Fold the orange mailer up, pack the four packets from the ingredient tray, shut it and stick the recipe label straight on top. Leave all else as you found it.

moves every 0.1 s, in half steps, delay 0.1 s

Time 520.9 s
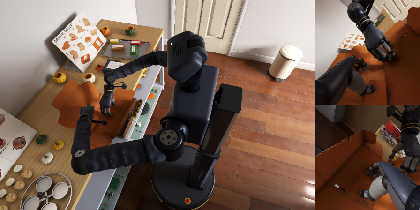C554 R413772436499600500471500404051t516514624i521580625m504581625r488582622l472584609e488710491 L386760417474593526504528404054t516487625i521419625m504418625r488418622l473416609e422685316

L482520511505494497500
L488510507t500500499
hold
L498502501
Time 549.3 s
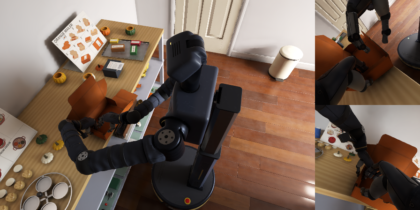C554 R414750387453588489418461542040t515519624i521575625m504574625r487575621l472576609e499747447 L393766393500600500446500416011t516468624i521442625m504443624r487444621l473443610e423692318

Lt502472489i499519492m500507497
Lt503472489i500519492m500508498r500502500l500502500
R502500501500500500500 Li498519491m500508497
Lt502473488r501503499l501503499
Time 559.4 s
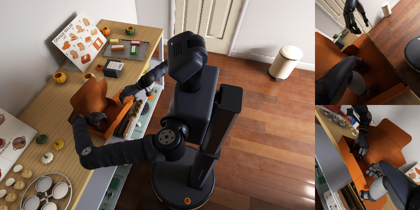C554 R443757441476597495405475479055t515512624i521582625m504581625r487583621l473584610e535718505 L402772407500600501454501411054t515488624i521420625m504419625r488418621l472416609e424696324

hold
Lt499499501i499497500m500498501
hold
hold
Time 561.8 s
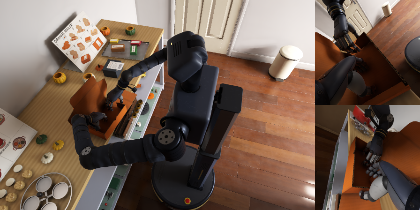C554 R421764436489599490426485434056t515511624i521582625m504582625r487582621l473584610e508712503 L401772408500600501454501411055t515489624i520418625m504418625r488418621l472416609e424696324

R498502451489484497500t500503500e475504486 Li502495500m499502501
R507502456489484495500 Lm499500500
R513502464490486493500
R516504469491488495500 Lt497499500i500499500m500499500
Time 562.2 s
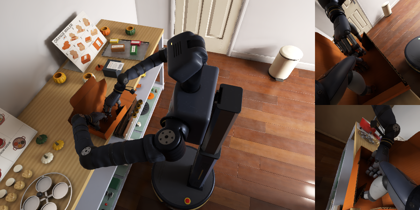C554 R421763425493598482436481426055t514512624i521582625m504582625r487583621l473584610e502713499 L402772408500600500454500411056t515488625i522415625m503420625r488418621l472416609e424696324

R513504477493490496500 Li500500501
R511496484495492494500 Li500501500m501498501
R499476502500496494500t502501501 Li500501500
R493456523504500495500t504501501 Li500502500
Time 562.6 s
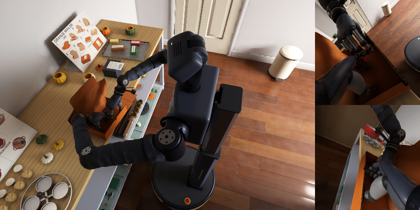C554 R425763420498597476441479422054t512513624i521582625m504581625r487582621l473584610e501715498 L402772408500600500454500411056t515488625i522415626m504419625r488418621l472416609e424696324

R493438546t504500501 Li499502500
R495440553501500498500 Li499503500
R495470530
R495494509t499499499 Li499503500
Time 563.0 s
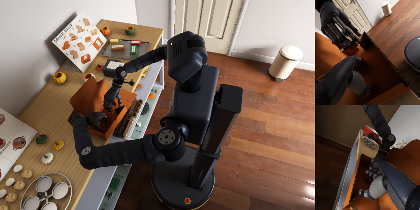C554 R425751427500597478441482421053t516513625i521582625m504581625r487583621l473584610e502708502 L402772408499600500454500411056t515489625i522416625m504419625r488418621l472416609e424696324

Li499503500m500497501
Li499504500
hold
Li499504500
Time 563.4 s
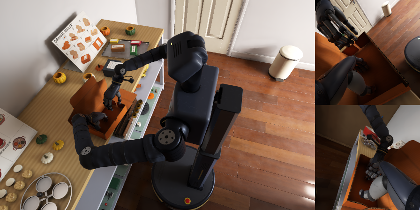C554 R424750428500597478441482421054t515512624i521582625m504581625r487583621l473584610e503708503 L402772408499600500454500411056t515489625i521416625m504419625r488418621l472416609e424696324

R496504501 Lt498497499i499505500m501496501
R496506501
Li500505500
hold
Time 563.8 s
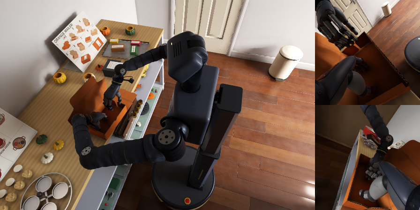C554 R424750428500597478441482421054t515512624i521582625m504581625r487583621l473584610e502708503 L402772408500600501454501411056t515489624i521417625m504419625r488418621l472416609e424696324

Lt498497500m500496501
R497502503500502500500 Li500506500
R511500520500522500500 Lt498496501
R529498544500544500500 Lm500495501
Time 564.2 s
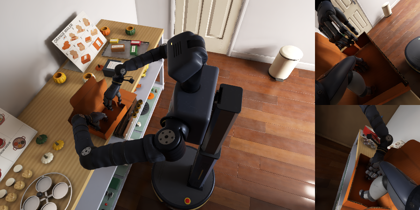C554 R425750429499597478439482423054t515512624i521582625m504581625r487583621l473584610e503708503 L402772408500600501454501411056t515489624i521417625m504419625r488418621l472416609e424696324

R541498552499554504500
R542500548496556505500
R541502544496556507500
R540502541500554508500 Lm499496501
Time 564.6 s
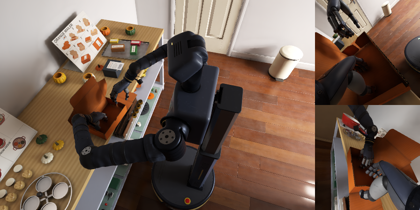C554 R434750440487597479414479454054t515512624i521582625m504581625r487583621l473584610e520705510 L402772408499600501454500411055t515489625i521420625m505418625r488418621l472416609e424696324

R541504537499552510500 Li500502500m499497501
R542506535498550512500
R542508534500548515500
R540512533502548515500 Li500501500
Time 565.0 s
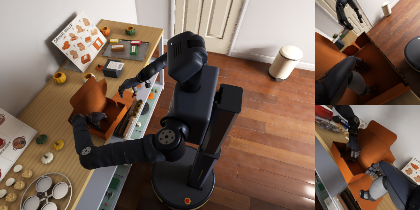C554 R443750448472595486405470491054t515512624i521582625m504581625r487583621l473584610e538706512 L402772408499600501454500411055t515488625i521420625m504418625r488418621l472416609e424696324

R543526530503550518500
R549544525504552520500
R552562522506552523500e556564452 Lt498496499
R552580522506552527500e554574437 Li501500500
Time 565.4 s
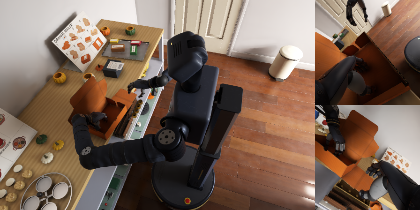C554 R454756455455589502414456525054t515512624i521582625m504581625r487583621l473584610e552713507 L402772408499600501454500411055t515488625i521420625m504417625r488418621l472416609e424696324

R542590521508542528500e549570433 Lm499498501
R528594519509526526500e534556441
R513596519509514526500e518544453 Li500500501
R505594518509506526500e506538460 Lt499497500
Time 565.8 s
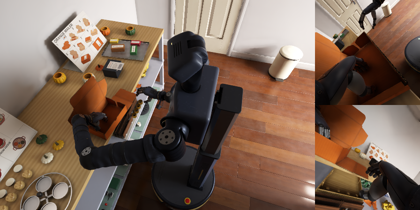C554 R462774460439577520434438543054t515512624i521582625m504581625r487583621l473584610e562727495 L402772407500600501454501411055t514488624i521419625m504417625r488418621l472416609e424696324

R497572516505500518500 Lm499499501
R489536516502498507500 Li501499500
R478512516 Lt499497501i501498500
R468504517500500500500
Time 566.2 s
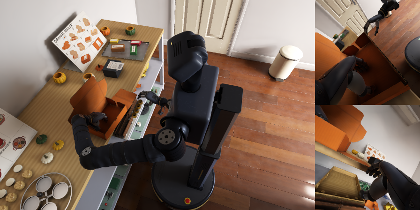C554 R461786463431569523442429540054t515512624i521582625m504581625r487583621l473584610e562732489 L402772407500600501454501411054t514488624i521420626m504417625r488418621l472416609e424696324

R471494512498500499500 Lt500498501m500500501
R484484506497500497500m500501501
R491468502493498494500 Li500498500
R494454498490496493500
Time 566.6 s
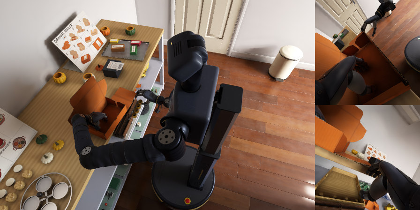C554 R457784465432570521442430542054t515512624i521581625m504582625r487583621l473584610e560732490 L402772408499600501454500411054t515488625i521419626m504418626r488418621l472416609e424696324

R494462498490496493500 L500524494i500497500
R496484501495498496500i500502500 Lt500498500
hold
Lt500499499m500500501
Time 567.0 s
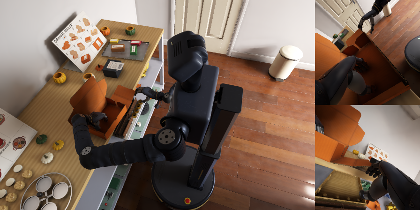C554 R457777465434573516438435544054t515512624i521580625m504582626r487583621l473584610e561728494 L402772408499600501454500411055t515487625i521418626m504417626r488418621l472416609e424696324

Ri500503500 Lm500501500
R494484498493498496500 Li499499500
R493456496481496488500 Lt500499500
R488438492472490481500i500503500
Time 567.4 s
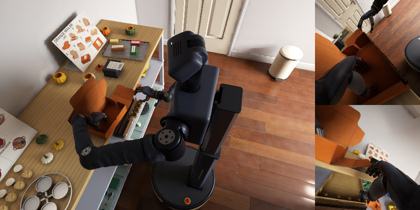C554 R457774464435575512437438546054t515512624i521581625m504582626r487583621l473584610e561727495 L402772408500600501454501411055t515488624i521417625m504417625r488418621l472416609e424696324

R482430484466486475500e476432558
R477430479465482471500e463426560 Li500500499
R475438474467476469500i500502500e457424554
R471444472472472469500 Lt501499501m501501500
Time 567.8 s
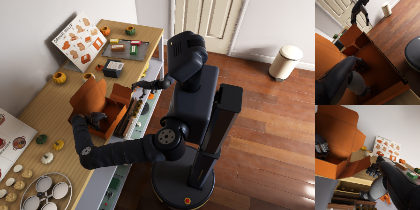C554 R454760459451586485421464550055t515512624i521583625m504582626r487583621l473584610e556713506 L402772408500600501454501411055t515488624i521417625m503417625r488418621l472416609e424696324

R465448471480468469500 Li500501501m501501501
R462456468488464471500i501500500 L500522494
R462470468503460478500
R461482471516456488500
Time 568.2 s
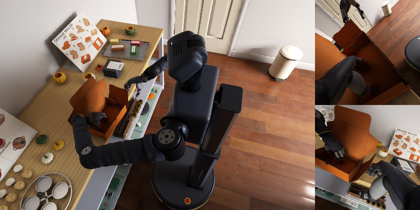C554 R448749452477591466406488531055t515512624i521583625m504582626r487583621l473584610e545703512 L401772408499600501454500411055t515488624i521418625m504418625r488418621l472416609e424696324

R459492475521452494500
R460496482524448497500i500500501 Lm500501500
R460496486523446501500
R462498488517446505500 Lt500499500
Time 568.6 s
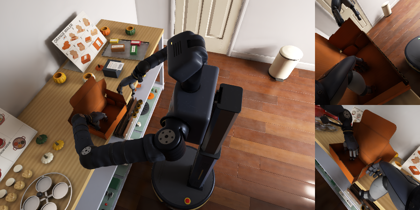C554 R440747447492597476401490492055t515512624i521582626m504582626r487583621l473584610e532704512 L401772408499600501454500411055t515488624i521418625m504418625r488418621l472416609e424696324

R464500495512446510500
R465502500509446511500i501501499
R464502502509446513500
R462502501509446513500
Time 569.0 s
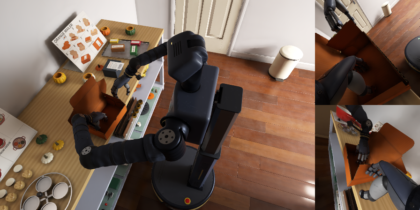C554 R433747446494598483414486451053t515512624i521579626m504582626r487583621l473584610e523702512 L402772408499600501454500411055t515488624i521418625m504418625r488418621l472416609e424696324

R463502499507450512500i500505500
R464506493503456511500i500506500
R462516488495462515500
R460526486488466517500i500507500 Lm501501501
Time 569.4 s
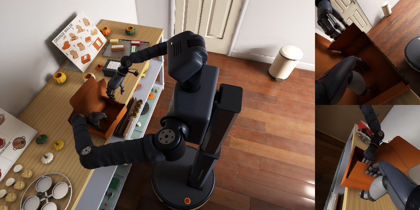C554 R425747446490598483439480424053t515512624i522578625m504582626r487583621l473584610e514704509 L402772408499600501454501411055t515488624i521418625m504418625r488418621l472416609e424696324

R469534486483470516500i499507500
R475538486481474513500i499506500 Lt500499501
R484538489480476511500i499505500 Li500501500
R492532491481480509500i500500501
